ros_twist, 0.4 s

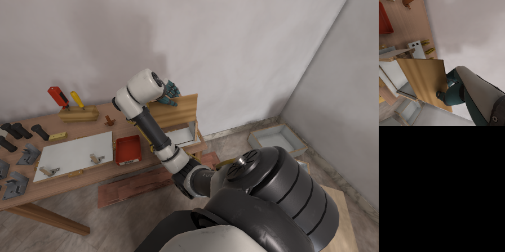R 418 -397 307, -27 -57 -78, 94 -34 -7, 1, tips 15 38 124, 21 56 125, 4 53 125, -12 50 121, -27 51 109. Base. Head -49 48. Camera 46 -63 723, 44 -50 -75, -75 -66 0

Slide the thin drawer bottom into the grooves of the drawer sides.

twist: {linear: {x: 0.000, y: 0.000, z: 0.000}, angular: {x: 0.00, y: 0.00, z: 0.00}}
gripper: {position: 0.000}
thumb: {thumb_x: 0.000, thumb_y: 0.000, thumb_z: 0.000}
index: {index_x: 0.000, index_y: 0.000, index_z: 0.000}
middle: {middle_x: 0.000, middle_y: 0.000, middle_z: 0.000}
ring: {ring_x: 0.000, ring_y: 0.000, ring_z: 0.000}
little: {little_x: 0.000, little_y: 0.000, little_z: 0.000}
cmd_vel: {linear: {x: 0.000, y: 0.000}, angular: {z: 0.000}}
head: {pan: 0.00, tilt: 0.00}
